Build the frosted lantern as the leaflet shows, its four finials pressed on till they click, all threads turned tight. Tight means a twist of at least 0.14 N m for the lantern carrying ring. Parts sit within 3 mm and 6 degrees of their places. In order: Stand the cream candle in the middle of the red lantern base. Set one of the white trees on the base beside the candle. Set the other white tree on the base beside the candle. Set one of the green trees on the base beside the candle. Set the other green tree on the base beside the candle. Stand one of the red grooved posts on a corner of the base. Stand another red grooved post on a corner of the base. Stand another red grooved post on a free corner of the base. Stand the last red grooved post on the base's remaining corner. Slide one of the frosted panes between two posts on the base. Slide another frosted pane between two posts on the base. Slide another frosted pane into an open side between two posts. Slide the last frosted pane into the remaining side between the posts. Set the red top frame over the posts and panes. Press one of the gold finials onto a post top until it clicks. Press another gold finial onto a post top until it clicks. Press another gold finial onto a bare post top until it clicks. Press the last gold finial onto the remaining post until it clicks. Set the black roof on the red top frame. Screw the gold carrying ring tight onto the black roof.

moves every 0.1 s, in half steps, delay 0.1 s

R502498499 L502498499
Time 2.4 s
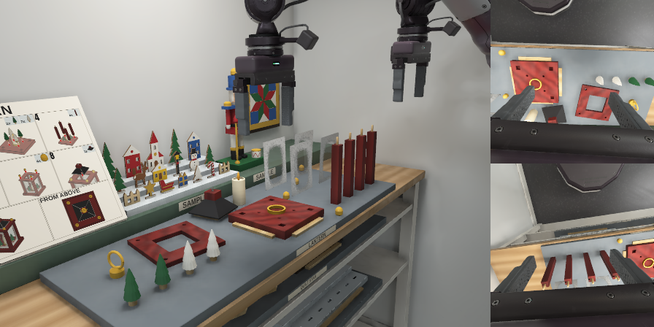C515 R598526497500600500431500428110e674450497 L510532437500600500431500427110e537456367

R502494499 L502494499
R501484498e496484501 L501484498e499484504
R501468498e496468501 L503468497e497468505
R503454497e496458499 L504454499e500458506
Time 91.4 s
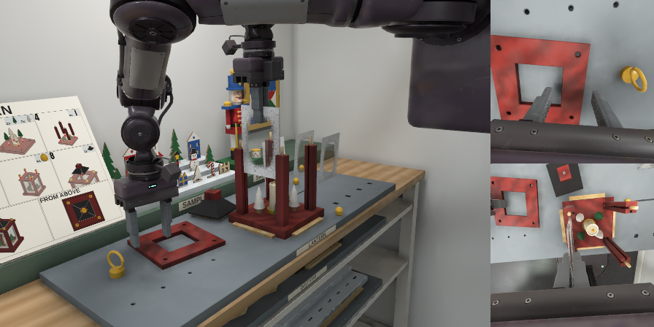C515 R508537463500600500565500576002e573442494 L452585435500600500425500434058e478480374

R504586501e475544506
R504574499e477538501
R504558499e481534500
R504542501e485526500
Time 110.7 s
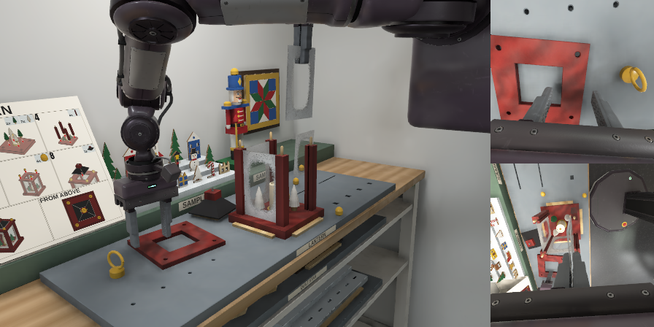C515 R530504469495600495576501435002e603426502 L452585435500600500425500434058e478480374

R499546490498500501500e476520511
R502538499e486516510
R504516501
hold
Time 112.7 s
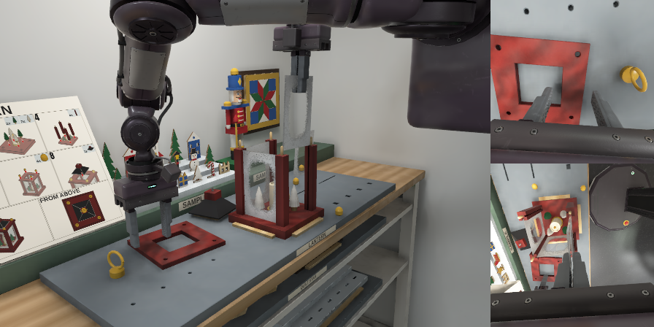C515 R529518467495600494576500436002e598431506 L452585435500600500425500434058e478480374

R506504505
R505506503
R504508501
R501510498
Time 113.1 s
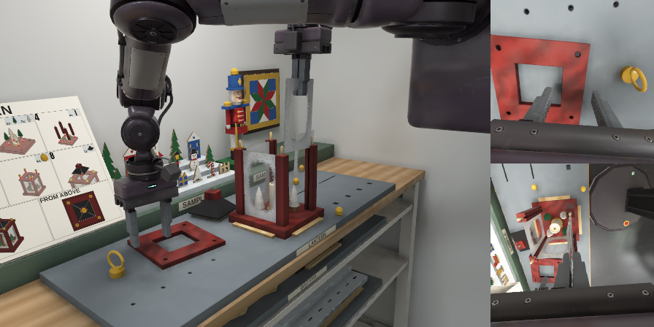C515 R529520467495600494576500435002e598432506 L452585435500600500425500434058e478480374

R501510496501500498500
hold
R501500498
hold
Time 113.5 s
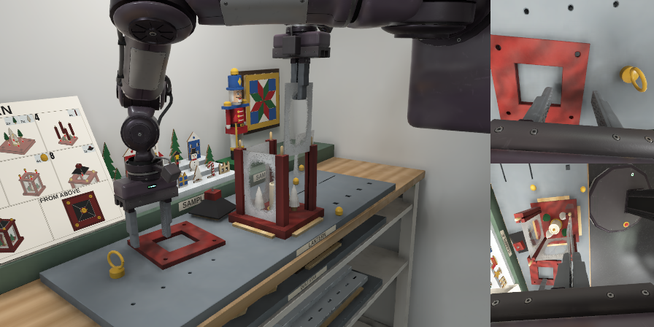C515 R529521467496600495576500435002e596432506 L452585435500600500425500434058e478480374

hold
R504498501
hold
R504498499
hold
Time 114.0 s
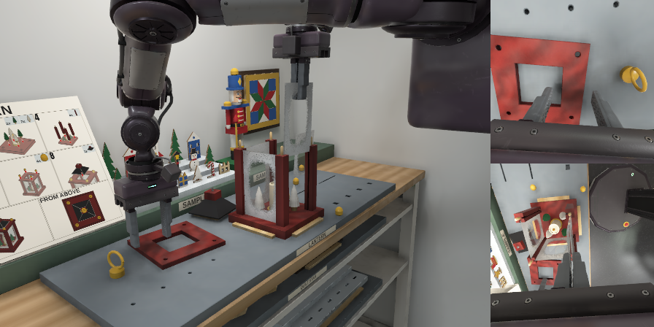C515 R529521466496600495576500435002e596432506 L452585435500600500425500434058e478480374

hold
hold
R501508496504500499500
R498518494507500496500
R498532494505500496500
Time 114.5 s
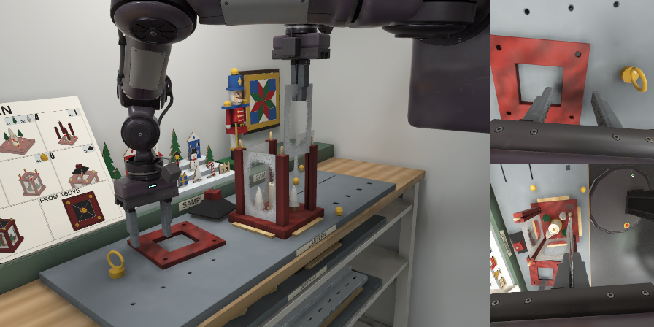C515 R528523466498600498576500435002e593432504 L452585435500600500425500434058e478480374

R501544496503500497500
R501560498e468522497
R502576499e465530502
R504584501e464540507
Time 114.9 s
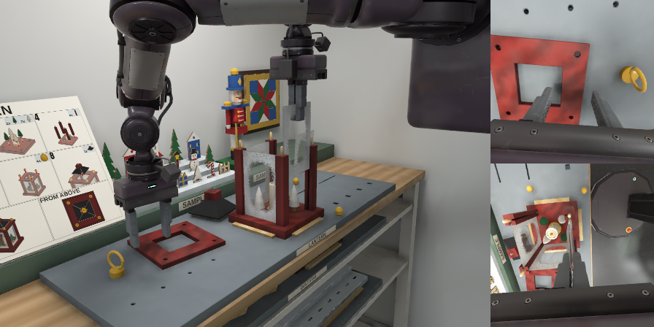C515 R528539465499600499576500435002e587437504 L452585435500600500425500434058e478480374

R504584501e464544507
R504574499
R504560499
R504544499
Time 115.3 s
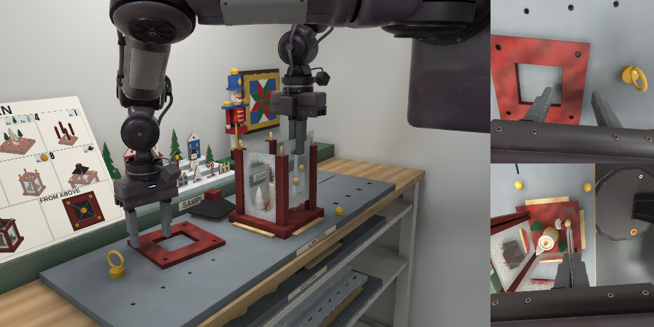C515 R528553465499600499576500435002e580446505 L452585435500600500425500434058e478480374

R504528501
R502512499
hold
hold
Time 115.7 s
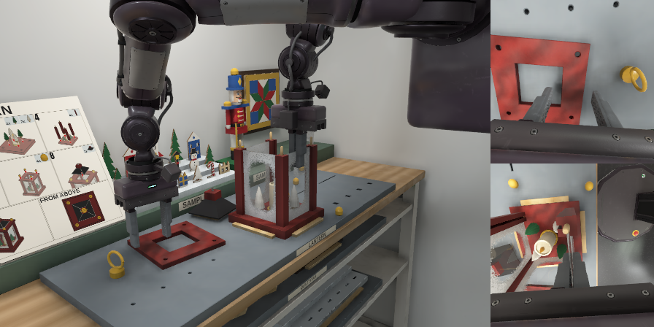C515 R528557465499600499576500435002e578448505 L452585435500600500425500434058e478480374

hold
R504500501500500500520
hold
hold
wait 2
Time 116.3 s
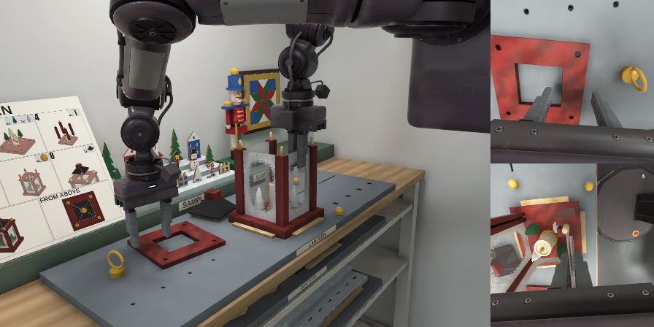C515 R528558465499600500576500435022e578448505 L452585435500600500425500434058e478480374

hold
R502484499
R502462499
R502438501500500500518e522466497
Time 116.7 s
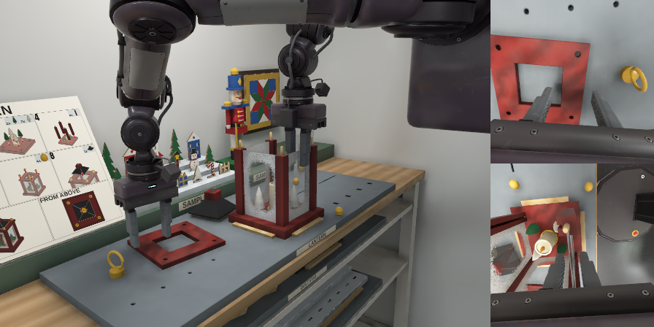C515 R528554465499600499576500435022e580446505 L452585435500600500425500434058e478480374

R504420505e532458494
R507426523e539464503
R513448557e547476517
R516472587e551488528
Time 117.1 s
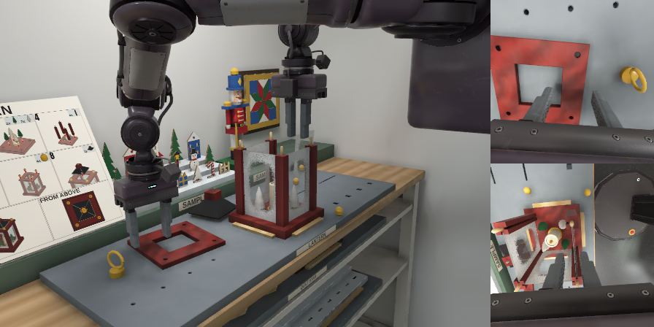C515 R529538474499600500576500435039e589438506 L452585435500600500425500434058e478480374

R519494609e550500533
R522506619e547506531
R522510621
R522508619e540532540
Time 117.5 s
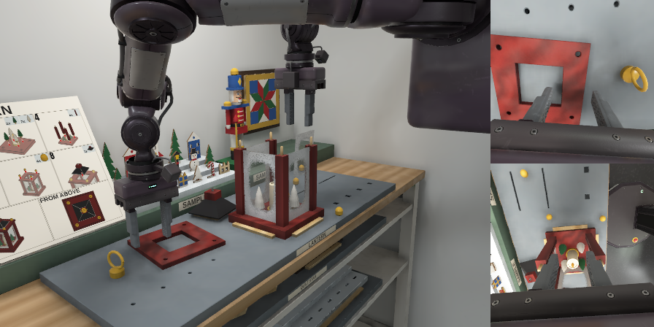C515 R533539496500600499576500435040e601439514 L452585435500600500425500434058e478481374

R522508619e535548546
R524510618
R524510618e520534525
R522510619e513532521
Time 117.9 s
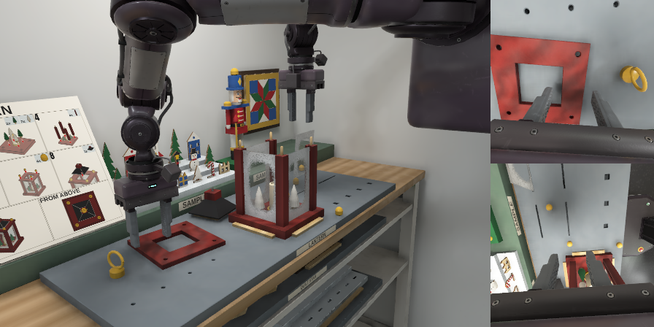C515 R537542523500600499576500435040e609447522 L452585435500600500425500434058e478480374

R522510619e504522511
R522508619e495526510
R521508617e485532511
R519520609e475534508
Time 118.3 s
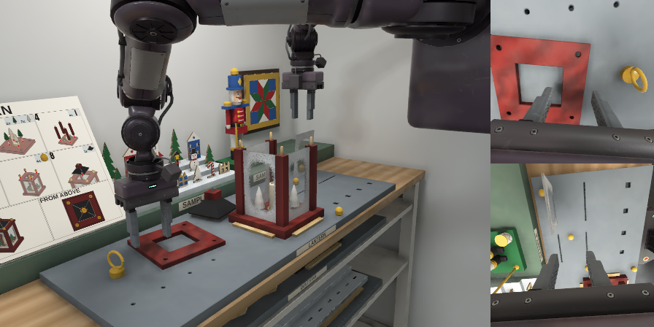C515 R541544550500600499576499435040e610453525 L452585435500600500425500434058e478480374

R516536593e467544508
R511556564e469554509
R507576529e476560511
R504578505e482556510
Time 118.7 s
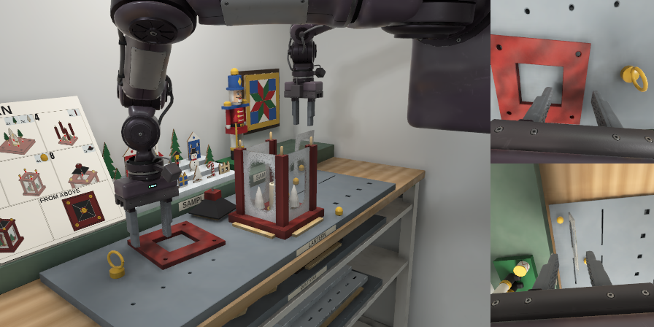C515 R544556565500600499576499435040e605463527 L452585435500600500425500434058e478480374

R501562498e487546506
R501538496e486534502
R501514496
R501500498
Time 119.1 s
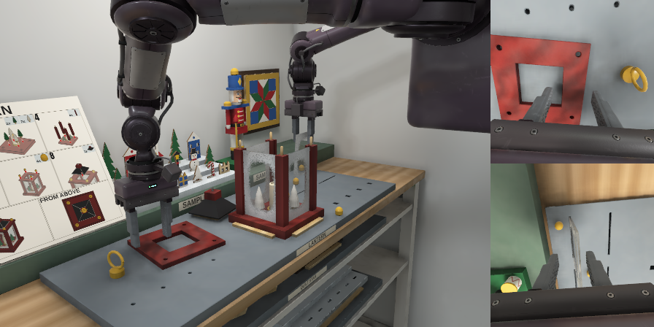C515 R544566565500600499576500435040e605470528 L452585435500600500425500434058e478480374

hold
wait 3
R499498496
R498498494
hold
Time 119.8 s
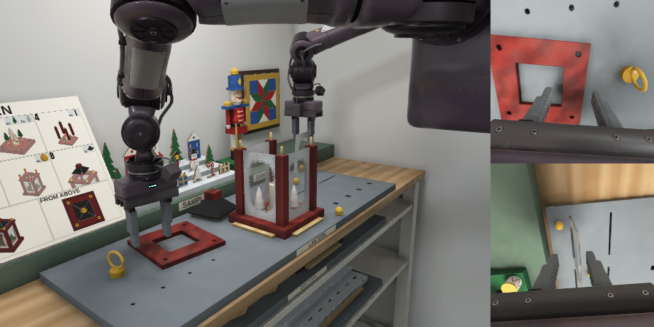C515 R543566565500600499576500435040e605470528 L452585435500600500425500434058e478480374

hold
hold
R504498499500500500460
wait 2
R501498498
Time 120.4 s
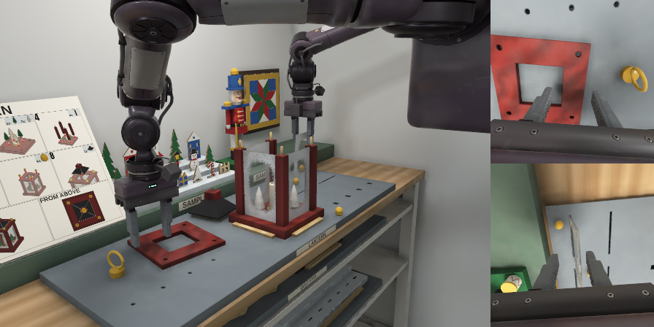C515 R543566564500600499576500435032e605470528 L452585435500600500425500434058e478480374

hold
hold
hold
hold
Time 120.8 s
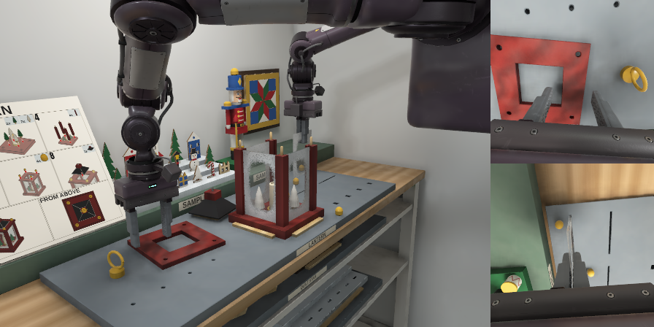C515 R543566564500600499576500435003e604470528 L452585435500600500425500434058e478480374

R503486497
R503462497
R501436498500498500500
R501414496
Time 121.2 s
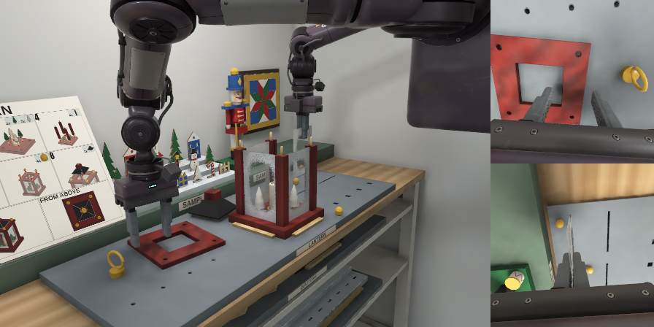C515 R543558564500600499577500436002e606466528 L452585436500600500425500434058e478480374

R497406478500490500500
R490412449499472498500
R485424423499456498500
R479432406498448499500e492442475
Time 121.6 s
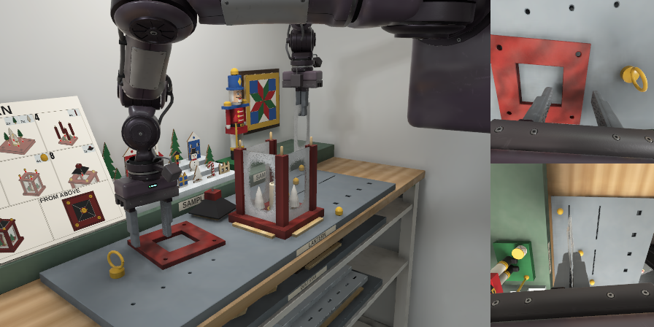C515 R541539555500600499588500452002e609456526 L452585435500600500425500434058e478480374

R478438400497444497500e484440469
R476440396498442499500e482444468
R476440396496442499500e481444464
R480440400496442499500e478448461
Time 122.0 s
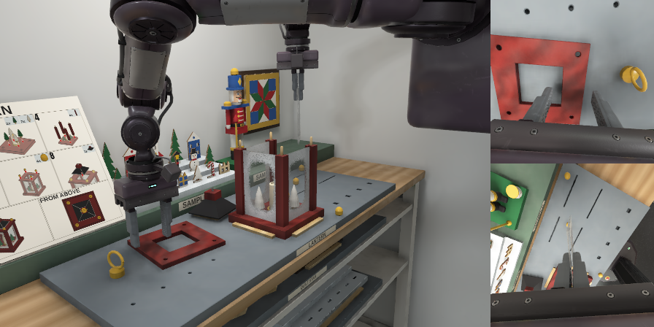C515 R536526532502600498600498494002e607443519 L452585435500600500425500434058e478480374

R480440400496442499500e476444451
R479440398496442499500e475448447
R479438398496442499500e475456451
R477440398494444500500e473464452
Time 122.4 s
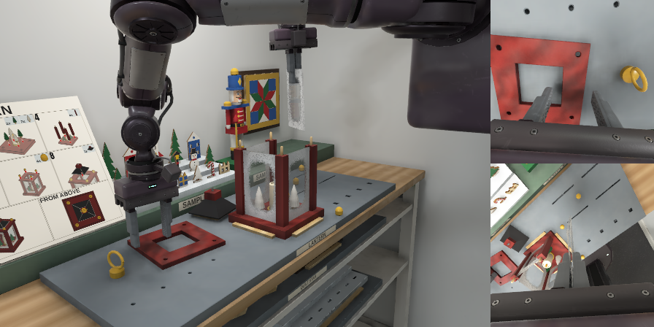C515 R531513510504600497592497538002e604431508 L452585435500600500425500434058e478480374

R478446402494446502500e472466450
R481454410496448501500e475466447
R485476425496456501500e475480460
R491510444496468501500
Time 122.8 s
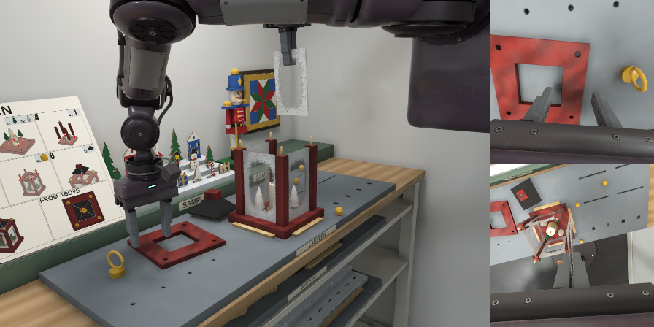C515 R526504490505600496571499571002e599424498 L452585435500600500425500434058e478480374

R494534468496482501500
R500544492498494501500
R504536501
hold
